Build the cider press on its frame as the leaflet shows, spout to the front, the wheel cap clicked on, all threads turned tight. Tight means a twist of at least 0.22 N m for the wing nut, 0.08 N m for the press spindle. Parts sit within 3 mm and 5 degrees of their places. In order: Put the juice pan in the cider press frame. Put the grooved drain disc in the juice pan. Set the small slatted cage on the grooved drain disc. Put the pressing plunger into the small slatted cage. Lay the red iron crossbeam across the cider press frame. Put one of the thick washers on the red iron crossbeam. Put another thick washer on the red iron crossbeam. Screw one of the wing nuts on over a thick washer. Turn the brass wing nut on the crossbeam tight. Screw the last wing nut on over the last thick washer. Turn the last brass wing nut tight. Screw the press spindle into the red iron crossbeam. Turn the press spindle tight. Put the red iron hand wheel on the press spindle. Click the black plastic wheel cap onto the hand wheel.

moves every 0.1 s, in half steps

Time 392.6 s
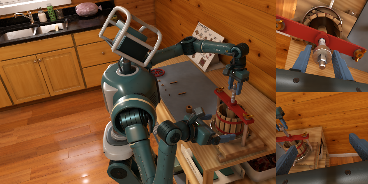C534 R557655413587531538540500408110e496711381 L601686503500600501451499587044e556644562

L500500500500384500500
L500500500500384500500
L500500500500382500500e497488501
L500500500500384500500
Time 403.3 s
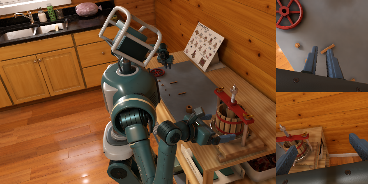C534 R557655413587531538540500408110e496711381 L535729660518590540591500458019e452665624

L453540582506434499500
L451542585506434499500
L449544584507438500500
L451542578507444500500
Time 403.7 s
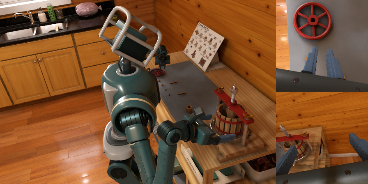C534 R557655413587531538540500408110e496711381 L526737675500588548600500498019e459666626

L465532558504460501500
L476520539502474501500
L488510518502486501500
hold
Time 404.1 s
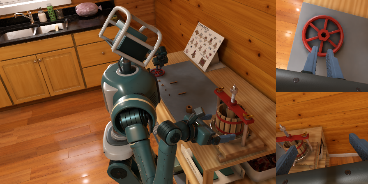C534 R557655413587531538540500408110e496711381 L519743687487586549597501526019e465665628

L500500500
hold
L499502502
L498514506e503506499
L498530513e518504502
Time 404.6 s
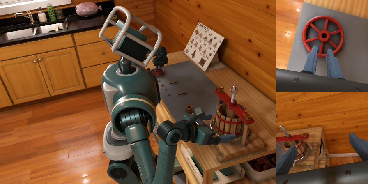C534 R557655413587531538540500408110e496711381 L519743687486586549597501526019e465665628

L499542519501502498500e530492506
L498548520e543484508
L497544515e542488507
L499534509e535492505
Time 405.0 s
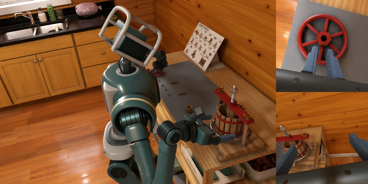C534 R557655413587531538540500408110e496711381 L518754691487586549597500525019e473663629

L499532504e532496503
L501528503e529498500
L502516501
hold
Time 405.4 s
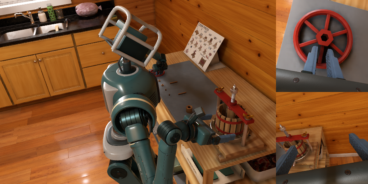C534 R557655413587531538540500408110e496711381 L518759692487586549597500525019e479663630

L500500500
L500500500500500500481
hold
hold
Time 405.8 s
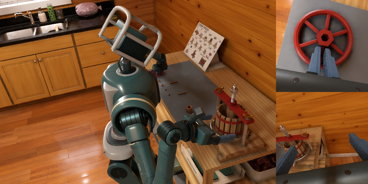C534 R557655413587531538540500408110e496711381 L518759692487586549597500525008e479663630

hold
hold
hold
L507482490500502500500
L516462480500506500500
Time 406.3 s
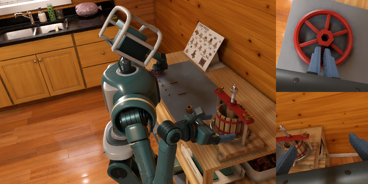C534 R557655413587531538540500408110e496711381 L519757690488587549597500524008e478663630

L534446461500512500500
L551438440500518500500
L562436431501522498500
L563438429503524499500
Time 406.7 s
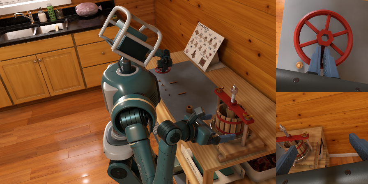C534 R557655413587531538540500408110e496711381 L530745678495587550599499511008e470661629

L564442428502524501500
L567442427500526500500
L567442427500528500500
L565442426500530500500
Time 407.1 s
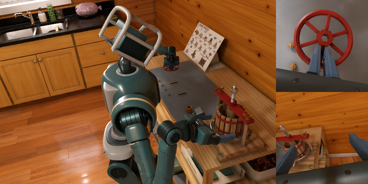C534 R557655413587531538540500408110e496711381 L543733662504587550600500491008e469661629

L567444424500530500500
L566444422500532500500
L564444420500534500500
L564444420503534499500
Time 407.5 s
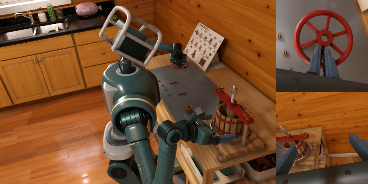C534 R557655413587531538540500408110e496711381 L557722646516587547595500468008e474661629

L562444421503532499500
L559444417501534498500
L557444413500536500500
L556446412500536500500
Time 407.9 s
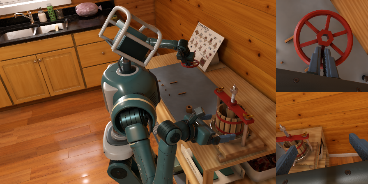C534 R557655413587531538540500408110e496711381 L570710628527587542584501445008e482660630

L553446413501536498500
L548446412501536498500
L545446410501534498500
L543446406501534498500
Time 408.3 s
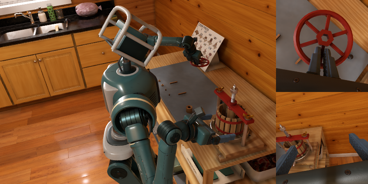C534 R557655413587531538540500408110e496711381 L580700609537587534567500426008e492659629

Re501500498 L541446402499536497500e557480488
L536448401500536500500
L532448401501536498500
L529450398501536498500
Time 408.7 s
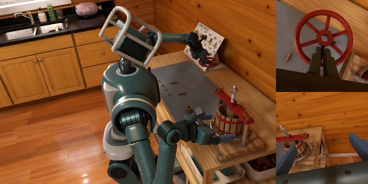C534 R557655413587531538540500408110e496711381 L587690591544587524548500412008e505655625

L526452399499534497500
L523452397498534499500
L519454394500534500500e560470466
L517456395501532498500e558468462
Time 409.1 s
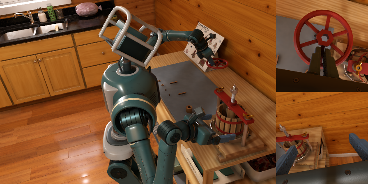C534 R557655413587531538540500408110e496711381 L591681569548587512524500403008e518650619

L513458393499532497500e556470458
L510462393499530497500e555474455
L508464389499530497500e555470448
L505470390501528498500
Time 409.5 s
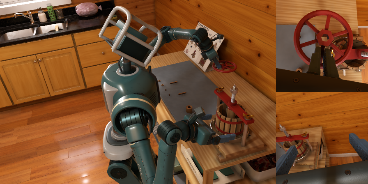C534 R557655413587531538540500408110e496711381 L594673543550587500499500400008e530644609

L502474395500526500500
L502480402498522499500
L500486415499518497500
L499494424499516497500
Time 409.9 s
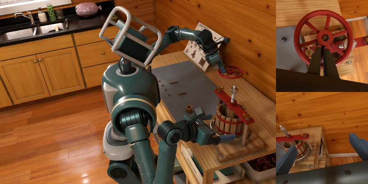C534 R557655413587531538540500408110e496711381 L594669523549587492484500401008e540640598

L500498420499516497500
L500502412498516499500
L499504427500514500500
L498504450500510500500
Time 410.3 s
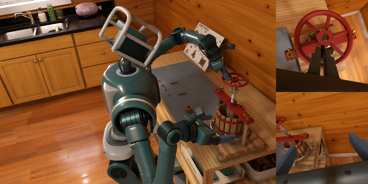C534 R557655413587531538540500408110e496711381 L594671507547587487474500404008e547639586

L499500477499504497500
hold
hold
hold
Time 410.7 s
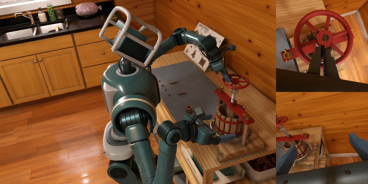C534 R557655413587531538540500408110e496711381 L594671505548587486473500404008e548639584

L500508500498500496500
L500518500499500494500
L500522500501500496500
L500518500
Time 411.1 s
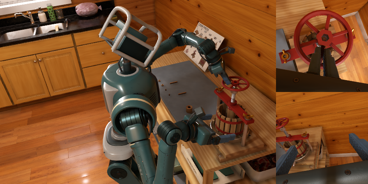C534 R557655413587531538540500408110e496711381 L594675505550586486472500404008e548640585

L500516500
L499514502
L499508502
hold
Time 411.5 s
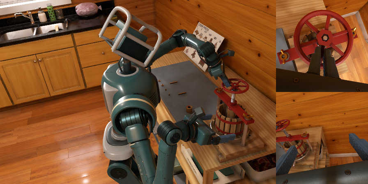C534 R557655413587531538540500408110e496711381 L594678505550586486472500404008e548642586

L498498499
L498498499499500497500e497492501
hold
hold
L500508500
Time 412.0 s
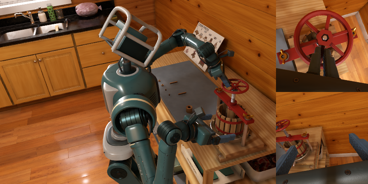C534 R557655413587531538540500408110e496711381 L594678505550585486472501404008e548641586

L500516500
L500514500
hold
hold
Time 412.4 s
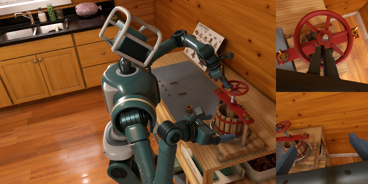C534 R557655413587531538540500408110e496711381 L594680505551585486472500404008e548642586

L500502500500500500510
hold
hold
hold
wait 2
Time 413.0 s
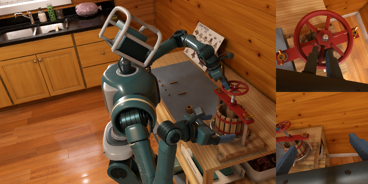C534 R557655413587531538540500408110e496711381 L594680505551585486472500404018e548643586

L499480502500500500526
L499460509
L499454533500498500500
L501464559499494502500
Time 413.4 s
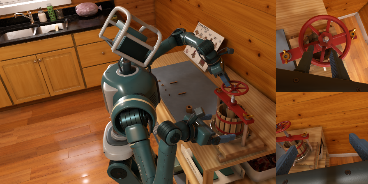C534 R557655413587531538540500408110e496711381 L594674508551585486473500404039e546640588

L502480572501494503500
L503498573502494501500
L508520581500492500500
L511542590500488500500
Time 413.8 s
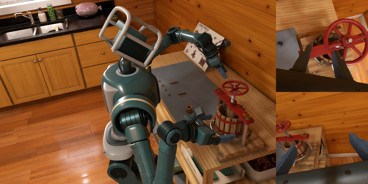C534 R557655413587531538540500408110e496711381 L595673524551585489478500403044e540642599

L511562593499486502500e456534560
L513572584499486502500
L513578577502488501500
L513584572502486501500
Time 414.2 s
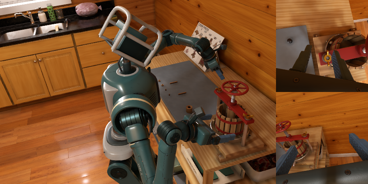C534 R557655413587531538540500408110e496711381 L598687542551586493487500401044e531650610

L514588568500486500500
L515590563500486500500
L515592563501486503500
L515592559499486502500e480526515
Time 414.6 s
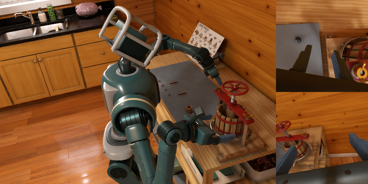C534 R557655413587531538540500408110e496711381 L600707556550586498497500400044e525659616

L515592559500486500500
L516594557500486500500
L518594559500486500500
L520592555500488500500
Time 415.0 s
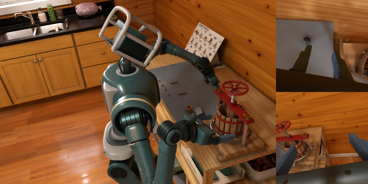C534 R557655413587531538540500408110e496711381 L604727568550587503508499400044e522665617

L520590552500490500500
L519580547500492500500
L514560536500494500500
L509540526500496500500e506508495
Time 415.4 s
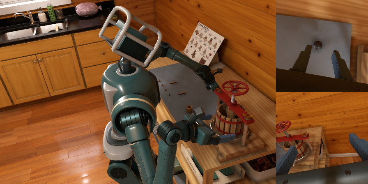C534 R557655413587531538540500408110e496711381 L607742577549587506513499401044e523671616

L505520513
hold
hold
hold
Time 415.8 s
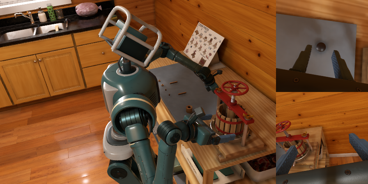C534 R557655413587531538540500408110e496711381 L608746579549587506514499401044e523671616

L510518500
L519538501501498498500
L520550499
L516548501
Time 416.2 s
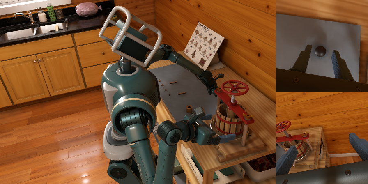C534 R557655413587531538540500408110e496711381 L612754579549587507515499401044e526674613

L509542501
L504536501
L502520501
hold
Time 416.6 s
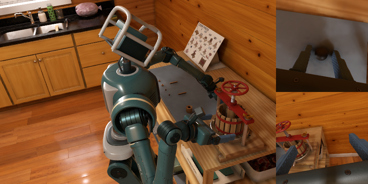C534 R557655413587531538540500408110e496711381 L613760580549587507515499401044e528677611

L500500500
L500500500500500500460
L500500500500500500460
L500500500500500500462
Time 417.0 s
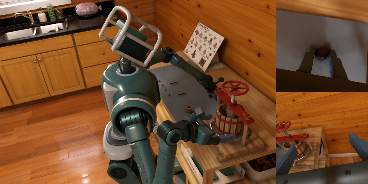C534 R557655413587531538540500408110e496711381 L613760579550587507515499401026e528678611

hold
hold
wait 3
L499478494500502500500
L496452488
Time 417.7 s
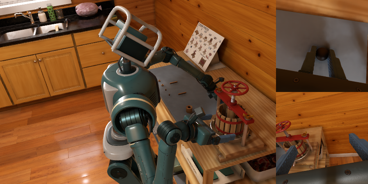C534 R557655413587531538540500408110e496711381 L612759579550587507515499401025e528677611

L495424472500504500500e496464512
L492412458500506500500
L492410456500508500500
L492414456499508502500
